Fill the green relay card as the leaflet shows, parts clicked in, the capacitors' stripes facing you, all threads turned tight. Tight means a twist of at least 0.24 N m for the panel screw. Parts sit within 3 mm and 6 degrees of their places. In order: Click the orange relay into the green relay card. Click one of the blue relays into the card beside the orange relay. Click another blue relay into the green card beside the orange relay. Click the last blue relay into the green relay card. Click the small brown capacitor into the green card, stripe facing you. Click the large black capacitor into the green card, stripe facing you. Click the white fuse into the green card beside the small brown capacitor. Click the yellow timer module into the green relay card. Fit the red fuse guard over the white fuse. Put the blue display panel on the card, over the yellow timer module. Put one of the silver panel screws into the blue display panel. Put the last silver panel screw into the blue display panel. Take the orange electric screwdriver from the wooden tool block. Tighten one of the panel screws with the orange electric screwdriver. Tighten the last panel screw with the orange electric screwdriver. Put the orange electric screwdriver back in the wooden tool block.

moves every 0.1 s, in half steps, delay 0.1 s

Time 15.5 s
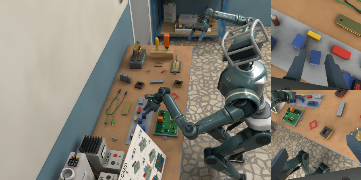C542 R579767666446562443453534582110e680753680 L481824552435576497495499600036e548801488

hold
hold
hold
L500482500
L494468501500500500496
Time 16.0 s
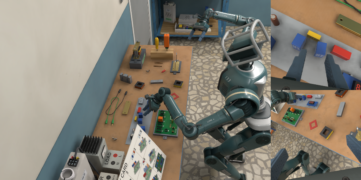C542 R579767666446562443453534582110e680753680 L481824552435576497495499600036e548802488

L474478508
L458502515
L466520513498502501500
L482524505
L494518501
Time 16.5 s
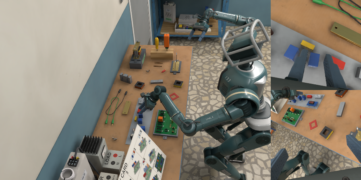C542 R579767666446562443453534582110e680753680 L474823555435576498496500600032e546799492

hold
hold
hold
L500516500
L500530500
L500534500e501504495
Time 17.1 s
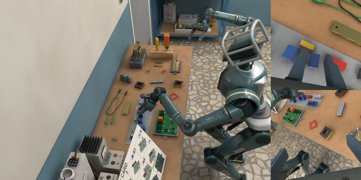C542 R579767666446562443453534582110e680753680 L473825555434575498496499600032e546800493

L500528500e498492492
L499516498e499492494
hold
L500502500
L500502500502500499468
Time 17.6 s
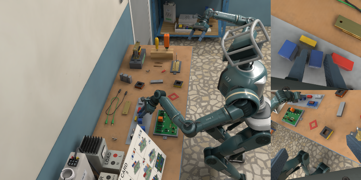C542 R579767666446562443453534582110e680753680 L473831555434575498496499600032e546800491

hold
hold
hold
L500496500
L503476501
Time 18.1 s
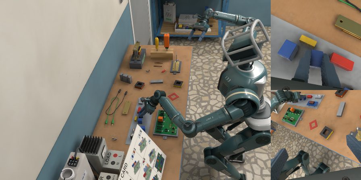C542 R579767666446562443453534582110e680753680 L473831555435576498496499600020e547800491

L509456499
L541456495500508500500
L575470489500516500500
L595484485500520500500
L602490485500522500500
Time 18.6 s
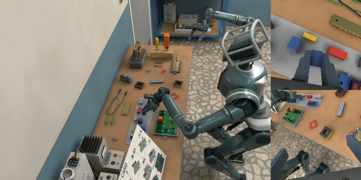C542 R579767666446562443453534582110e680753680 L482823554434575502502499600020e547799485

L603492487500522500500
L596494486500520500500
L568510491499514498500
L538522494499508498500
L517520497
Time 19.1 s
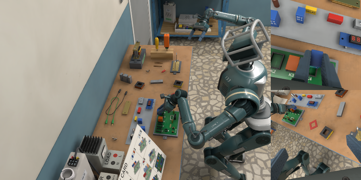C542 R579767666446562443453534581110e680753680 L506822550435575513519499598020e553801471

hold
hold
hold
L500506500
L500510500
L500510500
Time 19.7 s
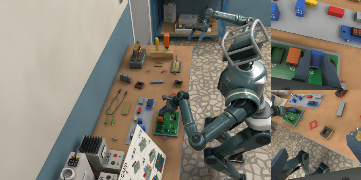C542 R579767666446562443453534582110e680753680 L508825550436575514521499598020e554802470

L500506500
L500506500
L500506500
L498512501
L498520501
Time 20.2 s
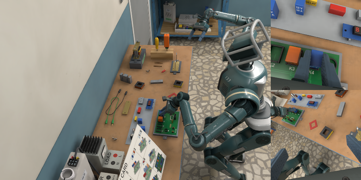C542 R579767666446562443453534582110e680753680 L508826550435575514521499598020e555803470

L497526502499500498500
L496530500498500497500
L494532501
hold
hold
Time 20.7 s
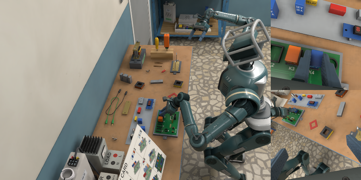C542 R579767666446562443453534582110e680753680 L508827550434574514520500598020e555803470

L492540502499500494500
L489550502
L488552502499500494500
L489544502
L494532501
L496520500498500497500
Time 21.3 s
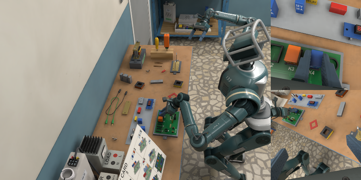C542 R580767666445562443453533582110e680753680 L508828550435574514520500598020e555804470

L500508500499500498500
L502496499e496490498
L503494501
L503494501500500500500
hold
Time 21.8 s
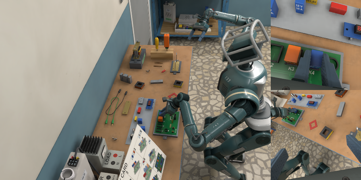C542 R579767666446562443453534582110e680753680 L508828550435575514520500598020e555803469

hold
L503494501500500500510
hold
hold
hold
